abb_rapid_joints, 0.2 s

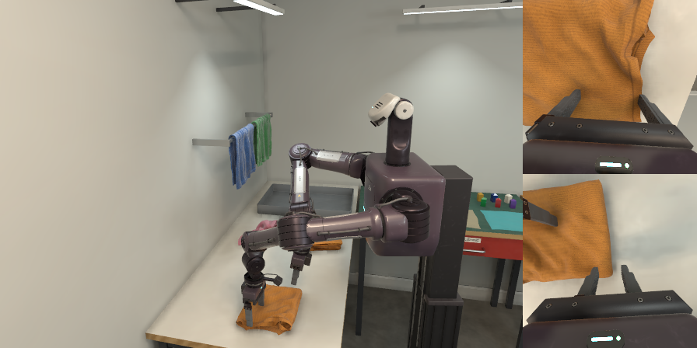R joints 96 28 -124 120 -61 -20 8, 377 -114 872, 17 -3 -98, -18 -98 0, 41. L joints 86 6 -120 69 -60 7 -40, 519 33 824, 0 0 -100, 27 96 0, 106. Torso joints 777. Base. Camera 375 1167 1713, 9 -95 -31, -100 -8 -4
T_ROB_R: MoveAbsJ [96.4,28.4,-123.9,120.0,-61.4,-20.1,7.8], vmax, fine, tool0;
T_ROB_R: g_MoveTo 40.9;
T_ROB_L: MoveAbsJ [86.4,6.2,-120.0,68.8,-59.8,6.8,-40.1], vmax, fine, tool0;
T_ROB_L: g_MoveTo 106.3;
Set_torso [776.6];
Set_base [0.0,0.0,0.0];

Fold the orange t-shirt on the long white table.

T_ROB_L: MoveAbsJ [87.4,6.5,-119.4,69.8,-60.9,7.1,-39.4], vmax, fine, tool0;
T_ROB_L: g_MoveTo 103.3;
